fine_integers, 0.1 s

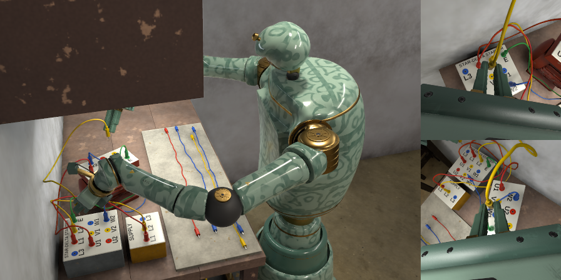R 646 -97 284, 33 55 -77, 84 -54 -2, 12. L 721 181 207, 57 -29 -77, -47 -88 -1, 12. Base. Camera 474 1096 1020, -11 -82 -56, -99 13 0
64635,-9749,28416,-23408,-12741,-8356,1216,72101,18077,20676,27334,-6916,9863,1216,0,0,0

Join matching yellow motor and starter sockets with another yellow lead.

66692,-9462,23803,-23452,-12709,-8534,16,71340,17052,16311,27241,-6854,9987,16,-4,-6,-1
